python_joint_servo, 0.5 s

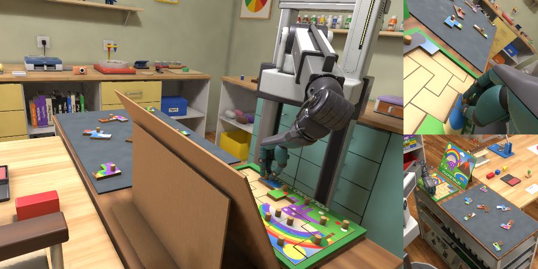R joints -27 77 130 -25 -104 135, 561 158 31, 0 0 -100, -33 -94 -1, 3, tips 15 40 122, 24 62 123, 6 53 122, -8 30 72, -17 31 64. Torso joints 645. Base. Camera 1194 398 360, -76 -56 -34, -62 78 9
arm.servo_j([-0.463, 1.351, 0.130, -0.444, -1.816, 2.362])
arm.gripper.move(0.003)
arm.move_thumb(0.015, 0.040, 0.122)
arm.move_index(0.024, 0.062, 0.123)
arm.move_middle(0.006, 0.053, 0.122)
arm.move_ring(-0.008, 0.030, 0.072)
arm.move_little(-0.017, 0.031, 0.064)
torso.move(0.645)
base.move(0.000, 0.000, 0.000)

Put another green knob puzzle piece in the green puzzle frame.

arm.gripper.move(0.007)
arm.move_thumb(0.015, 0.038, 0.122)
arm.move_index(0.024, 0.063, 0.123)
arm.move_middle(0.006, 0.055, 0.122)
arm.move_little(-0.016, 0.031, 0.064)
